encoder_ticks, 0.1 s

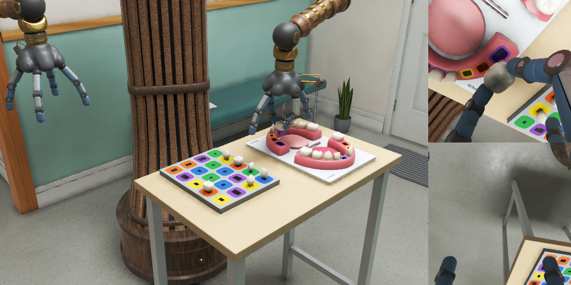R joints 74 77 -91 121 78 -96 -44, 557 -377 231, 0 0 -100, 0 100 0, 195, tips 0 -110 179, 109 0 179, 0 109 179, -109 0 179. L joints 66 84 -111 116 75 -74 -104, 569 341 119, 0 0 -100, 91 40 0, 31, tips 0 25 178, 116 0 177, 0 -25 178, -116 0 177. Torso joints 410. Base. Camera 1859 -44 689, -89 11 -43, 13 99 -2
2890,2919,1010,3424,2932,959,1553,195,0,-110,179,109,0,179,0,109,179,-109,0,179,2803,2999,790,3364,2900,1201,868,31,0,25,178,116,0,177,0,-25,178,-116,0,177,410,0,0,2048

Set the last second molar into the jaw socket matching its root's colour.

2890,2919,1010,3424,2933,959,1553,195,0,-110,179,109,0,179,0,109,179,-109,0,179,2801,2986,778,3355,2885,1208,868,16,0,12,172,116,0,177,0,-6,168,-117,0,177,410,0,0,2048
